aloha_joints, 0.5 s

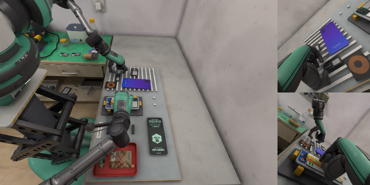R joints 26 31 -37 101 105 -56 -73, 411 33 59, -1 64 -77, 1 77 64, 0, tips 21 44 80, 17 47 124, 6 44 74, -10 40 66, -22 39 60. L joints 29 86 -52 141 25 -57 73, 381 247 36, 0 -1 -100, -100 1 0, 13, tips 18 -27 107, 18 -66 108, 6 -43 74, -9 -40 65, -21 -39 60. Torso joints 217. Base. Camera 457 -335 538, 6 65 -75, 100 -2 6
[0.502, 1.502, -0.908, 2.455, 0.432, -0.989, 1.278, 0.14, 0.018, -0.027, 0.107, 0.018, -0.066, 0.108, 0.006, -0.043, 0.074, -0.009, -0.040, 0.065, -0.021, -0.039, 0.060, 0.459, 0.547, -0.642, 1.768, 1.832, -0.974, -1.268, 0.00, 0.021, 0.044, 0.080, 0.017, 0.047, 0.124, 0.006, 0.044, 0.074, -0.010, 0.040, 0.066, -0.022, 0.039, 0.060, 0.217, 0.000, 0.000, 0.000]

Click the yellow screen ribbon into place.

[0.489, 1.475, -0.920, 2.439, 0.394, -1.004, 1.286, 0.14, 0.018, -0.027, 0.107, 0.018, -0.067, 0.108, 0.006, -0.044, 0.074, -0.009, -0.040, 0.065, -0.021, -0.039, 0.060, 0.451, 0.541, -0.643, 1.754, 1.833, -0.974, -1.288, 0.00, 0.022, 0.044, 0.081, 0.018, 0.048, 0.124, 0.006, 0.043, 0.074, -0.010, 0.040, 0.066, -0.022, 0.039, 0.060, 0.217, 0.000, 0.000, 0.000]
